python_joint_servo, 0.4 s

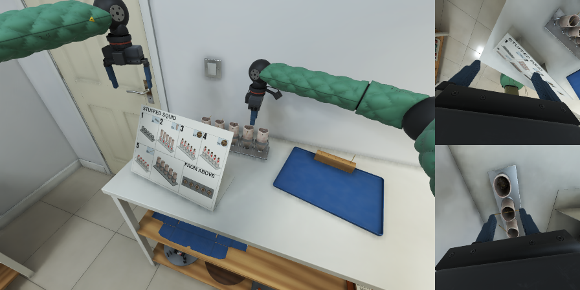R joints 87 35 -87 86 87 -91 -20, 888 -161 182, 0 0 -100, -95 32 0, 50. L joints 106 51 -92 97 -79 98 -133, 805 300 374, 0 0 -100, 0 -100 0, 110. Torso joints 725. Base. Camera 152 1 634, 77 0 -63, 0 -100 0
right.servo_j([1.524, 0.619, -1.526, 1.509, 1.525, -1.580, -0.356])
right.gripper.move(0.050)
left.servo_j([1.842, 0.882, -1.612, 1.697, -1.385, 1.709, -2.317])
left.gripper.move(0.110)
torso.move(0.725)
base.move(0.000, 0.000, 0.000)

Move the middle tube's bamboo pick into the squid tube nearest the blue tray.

right.servo_j([1.521, 0.587, -1.522, 1.481, 1.522, -1.585, -0.614])
right.gripper.move(0.044)
